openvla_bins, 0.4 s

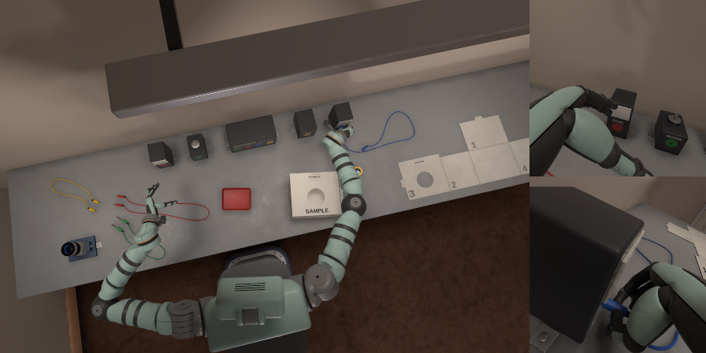R 355 -213 1542, -9 -21 97, 98 -21 5, 0, tips 11 30 89, 15 48 92, 6 38 53. L -384 68 1304, 52 -46 72, 75 65 -13, 81, tips 13 10 103, 18 -89 104, 3 -89 105. Base. Camera 1510, 0 -19 -98

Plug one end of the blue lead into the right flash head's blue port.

132 133 127 128 128 128 0 128 128 128 128 128 128 128 128 128 128 127 128 128 128 128 255 128 128 128 128 128 128 128 128 128 128 128 128
